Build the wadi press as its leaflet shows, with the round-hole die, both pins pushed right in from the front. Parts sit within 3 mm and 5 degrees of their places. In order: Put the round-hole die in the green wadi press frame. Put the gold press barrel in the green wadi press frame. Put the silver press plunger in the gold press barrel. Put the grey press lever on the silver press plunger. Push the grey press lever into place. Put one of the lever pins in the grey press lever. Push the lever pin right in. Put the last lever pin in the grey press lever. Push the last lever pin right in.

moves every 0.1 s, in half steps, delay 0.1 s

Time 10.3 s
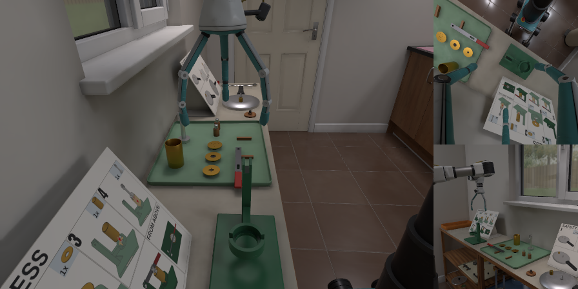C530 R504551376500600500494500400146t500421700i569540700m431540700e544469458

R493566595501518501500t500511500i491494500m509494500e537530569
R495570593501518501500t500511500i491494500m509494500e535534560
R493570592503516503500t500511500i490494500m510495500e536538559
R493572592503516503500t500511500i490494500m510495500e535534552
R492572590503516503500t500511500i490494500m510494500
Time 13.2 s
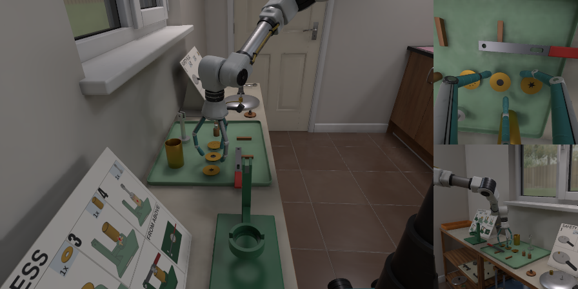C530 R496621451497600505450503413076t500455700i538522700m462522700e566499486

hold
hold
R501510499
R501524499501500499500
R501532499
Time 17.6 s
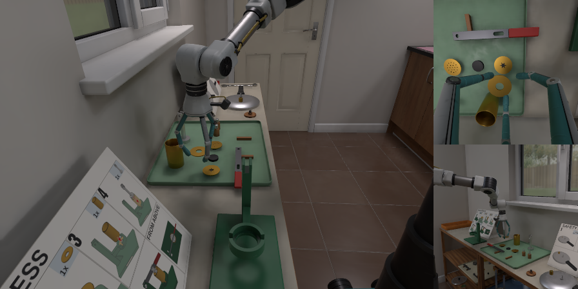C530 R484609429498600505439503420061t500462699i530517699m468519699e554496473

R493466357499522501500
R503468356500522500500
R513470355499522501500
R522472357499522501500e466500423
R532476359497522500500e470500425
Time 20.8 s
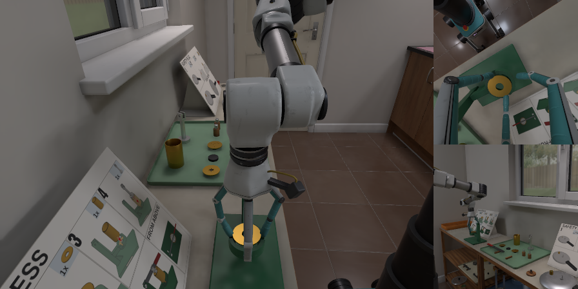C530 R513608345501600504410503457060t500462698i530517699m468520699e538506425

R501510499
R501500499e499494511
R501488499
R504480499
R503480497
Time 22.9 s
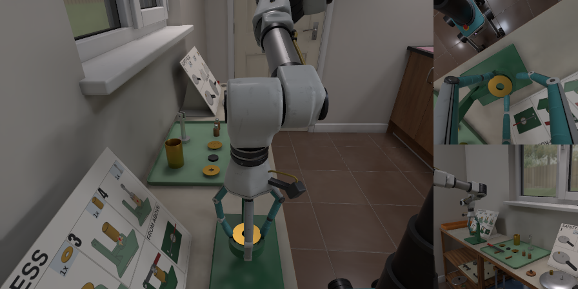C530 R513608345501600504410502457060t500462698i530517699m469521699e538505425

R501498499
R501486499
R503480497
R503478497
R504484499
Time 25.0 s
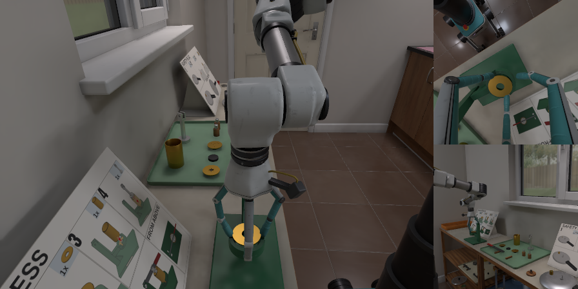C530 R513608345501600504410502457060t500463697i530517699m469521699e537505425

R501498499
R501488499
R504480499
R504478499
hold
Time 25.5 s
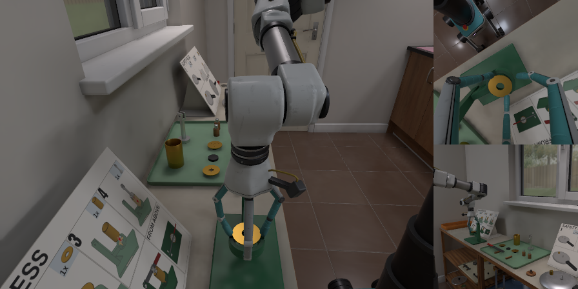C530 R513606345499600504410501457060t500462699i530517699m469521699e537504427

R501492499
hold
hold
hold
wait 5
R504506499
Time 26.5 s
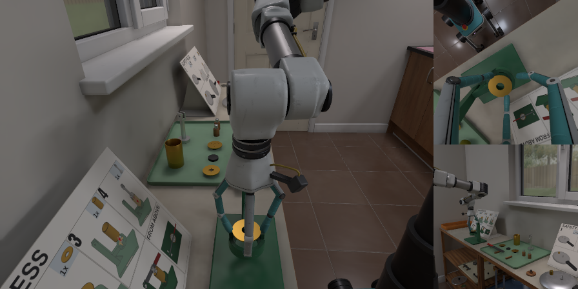C530 R513605345499600503409500458060t500462699i530517699m469521699e537504427

R504514499497498500500
R504520499
R501522499
R501520499
R501524499
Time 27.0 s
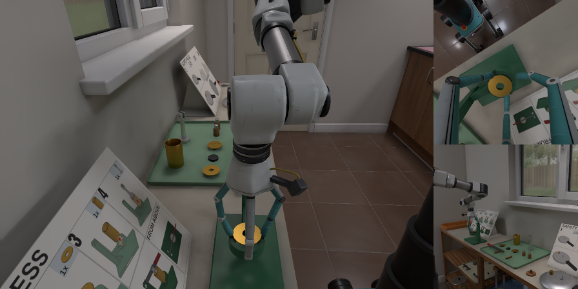C530 R514608345499600502410500457060t500462698i530517699m469521699e538505427

R501526499
hold
hold
hold
R501512499
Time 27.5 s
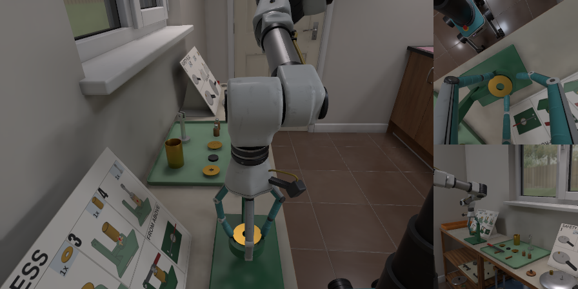C530 R514608345501600503410502457060t500463697i530517699m469521699e538506426

R501500499
R501490499e499492514
R503482500e497486511
R504480499
hold
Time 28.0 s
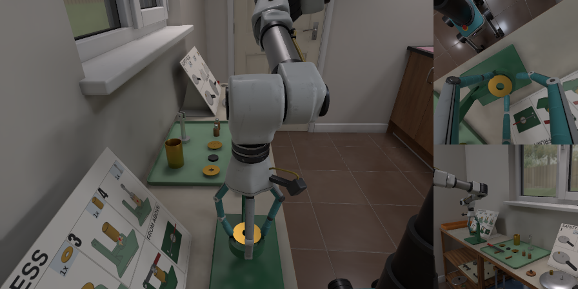C530 R513607345500600503410501457060t500462699i530517699m469521699e538505427

hold
R501496499
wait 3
R501500499501502501500
R500504497501506501500
R502508496503506503500
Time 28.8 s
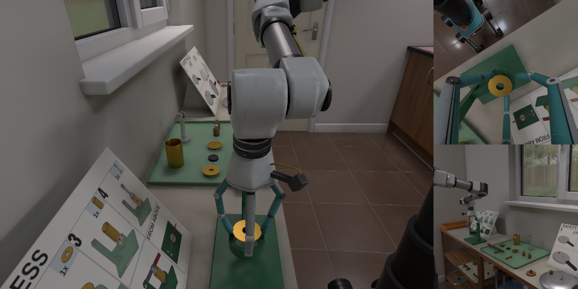C530 R513605345499600502410500457060t500462699i530517699m469521699e537504428

R500508497503506503500
hold
hold
R503500497
hold
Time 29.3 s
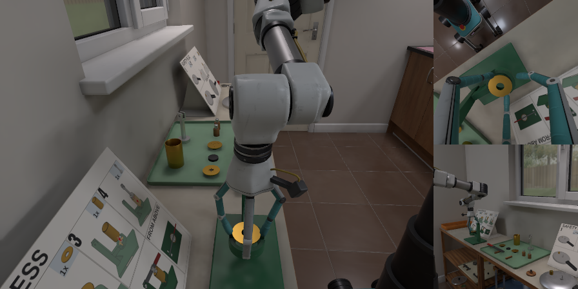C530 R513607345497600503408499460060t500462699i530517699m469521699e538505427

hold
hold
R503498497497500497500
R503500497496502496500
R501506499496502496500
R501510499
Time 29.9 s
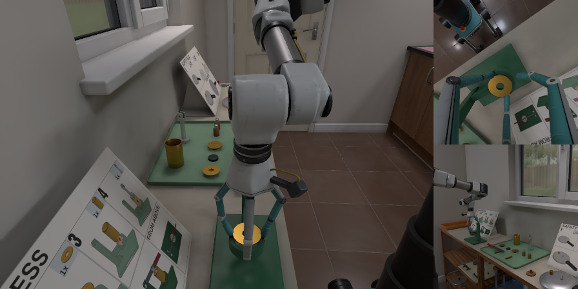C530 R513607345499600502408500461060t500462699i530517699m469521699e538505427

R501510499
R501508499
hold
Rm503494500
hold
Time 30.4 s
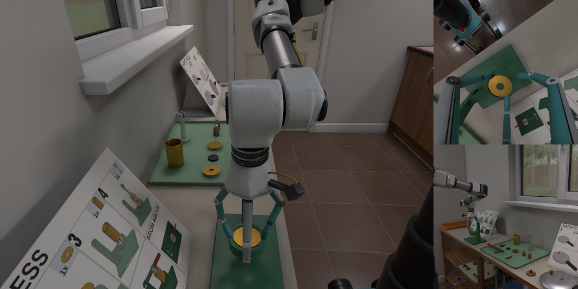C530 R513609345500600501408500461060t500462699i530517699m470522699e538507427

hold
R503498500
hold
R501498501
Rm502492499
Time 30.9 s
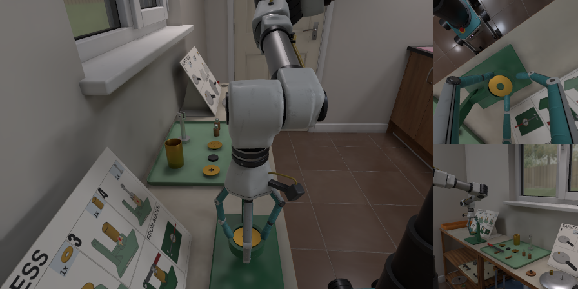C530 R513609345500600501408500461060t500463699i530517699m470522700e538507427

R501500501
R503502500
R503504500
R503506500
hold
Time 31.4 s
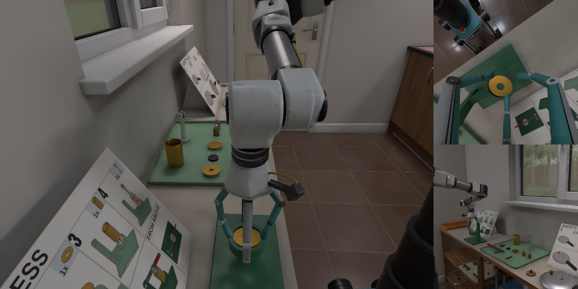C530 R513610345500600501408500461060t500463699i530517699m470522700e538507428

hold
hold
R503500500504500499500
R503500497510500499500
R503500497513500499500
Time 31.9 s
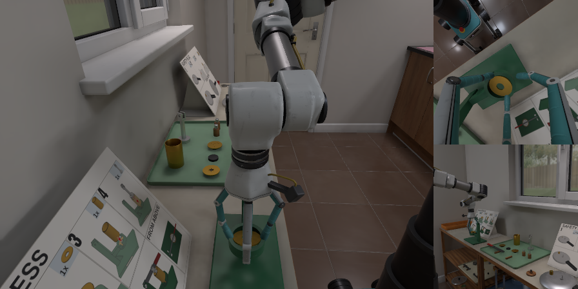C530 R513610345500600502408500461059t500463699i530517699m470522700e538507427

R502500496516500499500
R502500496517500498500
R503500495517500498500
R502500496516500499500
R503500497511502501500
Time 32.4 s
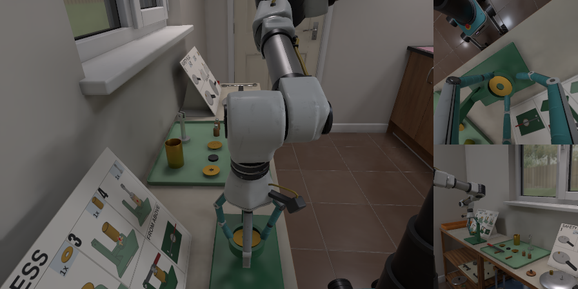C530 R513611345501599514408506461060t500463699i530517699m470522700e537506417

hold
R501498499503500500500
hold
hold
hold
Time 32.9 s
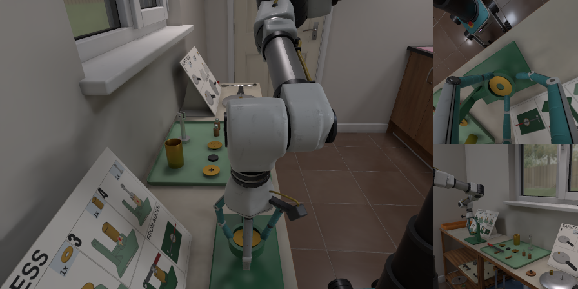C530 R513611345501598518408508461060t500463699i530517699m470522700e538507415

R503496500
R504496502
hold
R501498501503500500500
R501500501504500499500
R503500500507500499500
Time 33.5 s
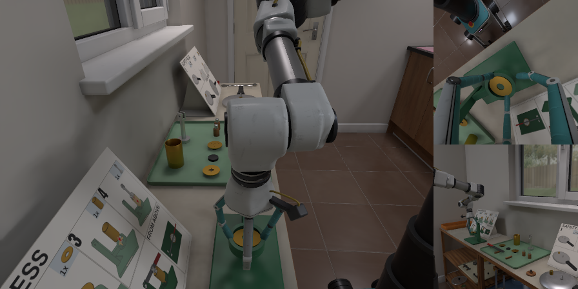C530 R513611345501598518408508461059t500463699i530517699m470522700e538507414

R503502500508500500500
R503504500508500500500
R503504500
R503504500504500499500
hold
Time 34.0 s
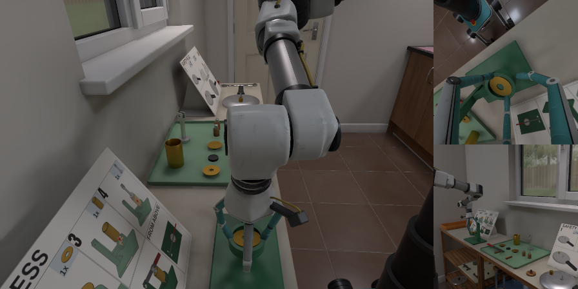C530 R513611345501597523408510462060t500463699i530517699m470522700e538507411

hold
hold
R503500500t500503500m502494499
R501500499t500501500m501498500
R503500497t500499500m499500500
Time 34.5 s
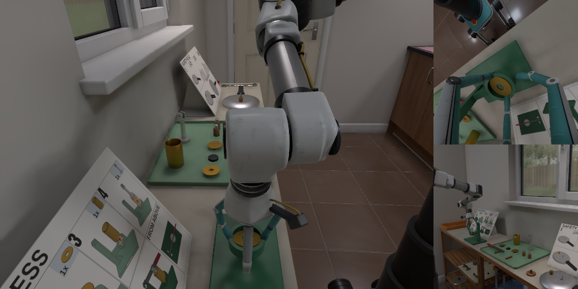C530 R513612345502597524408511462060t500463699i530517699m469522700e538507410

R502498496
Rt500499500i501501500m499500500
R502496493m500499500
Rt500497500i504502500m497501500
R502498493t500497500i504502500
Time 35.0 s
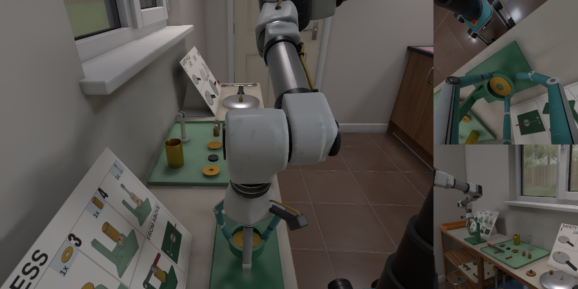C530 R513612344502597524408511462063t500461699i530518699m468523700e538507409

R502498493t500492500i509505500m492503499
Rt500492501i509505501m492502500
Rm494501500
Rt500498500m497499500
hold
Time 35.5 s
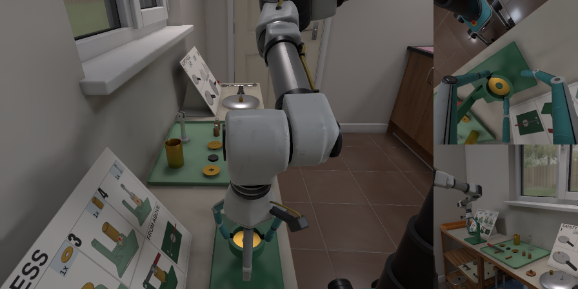C530 R513612344502597524408511462083t500452699i541524700m459525700e538507408

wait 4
R501484499e496486498
R500468500501502501500t500503500i498499500m502497500
R485450508500508503500i496498500m503497500
R469442522498516507500t500509499i489494498m511493498
R442442549495530510500t500515498i481489497m519489497
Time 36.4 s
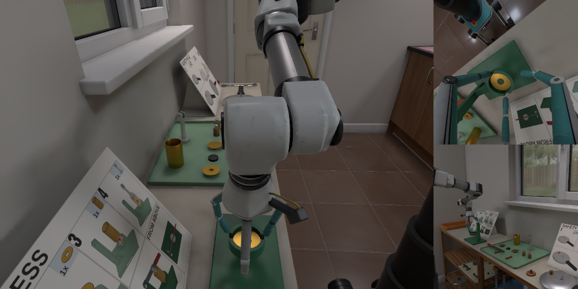C530 R512606344501597523407510464077t500454699i539522700m461522699e537504409

R423448576494542514500t500500501i502501500m499501500
R412458600492550518500t500494501e496472592
R413466613492552518500e503476599
R417472620491550516500e507482598
R421478622489548515500e514486600
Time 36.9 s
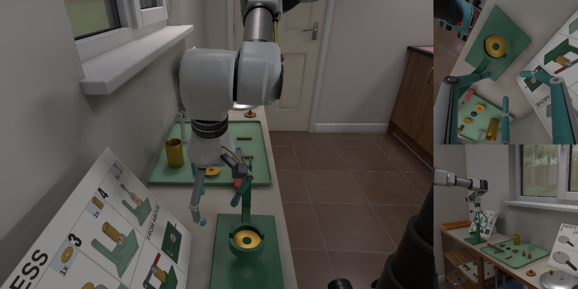C530 R494597363497598518400498496075t500456699i538522699m462522699e536498426

R425482626489548515500e517492594
R429484628489548515500e523494595
R432486631491548514500e528498588
R437490634491548514500e529498584
R441494635489548512500e532502578
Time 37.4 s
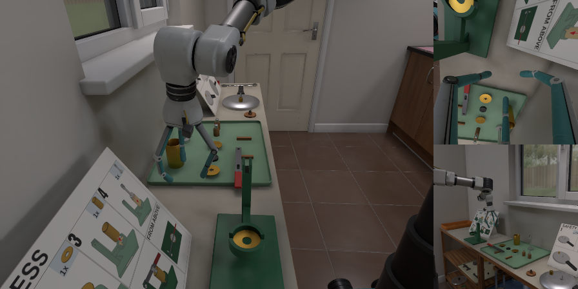C530 R476594393492599512407488536075t500456699i538522699m462522699e541495451

R445496637489548512500e535504576
R450498639487548512500e534504571
R454504640487548512500e536506567
R459508641485550510500e536506562
R465512641487550509500
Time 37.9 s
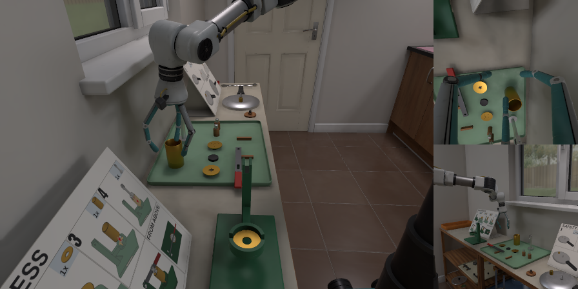C530 R465594421488599506425487565075t500456699i538522699m462522699e547496464

R475520637487548509500
R486528628487544509500
R499530595490530506500
R504526558496516504500
R506518524
